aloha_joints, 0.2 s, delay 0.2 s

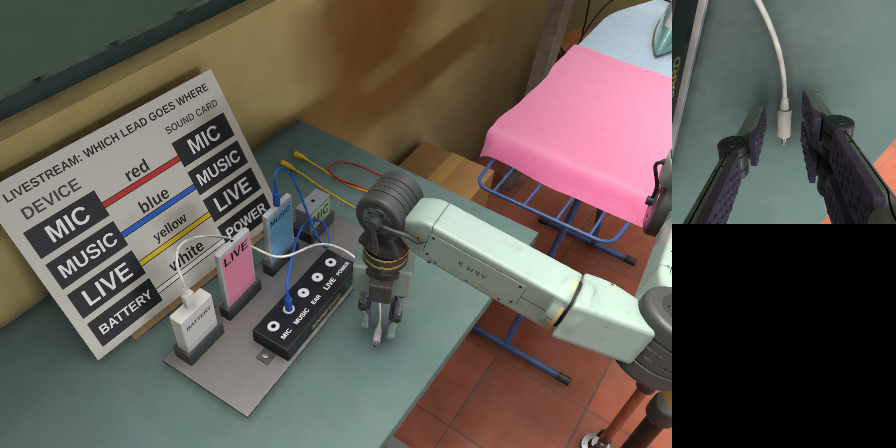R joints -101 102 80 94 77 99 68, 544 416 37, 0 0 -100, -89 -45 1, 27. Torso joints 574. Base. Camera 264 913 810, 42 -57 -71, -80 -60 1
[-1.758, 1.773, 1.402, 1.637, 1.351, 1.726, 1.191, 0.23, 0.574, 0.000, 0.000, 0.000]

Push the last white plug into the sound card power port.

[-1.760, 1.748, 1.428, 1.653, 1.378, 1.703, 1.204, 0.00, 0.574, 0.000, 0.000, 0.000]
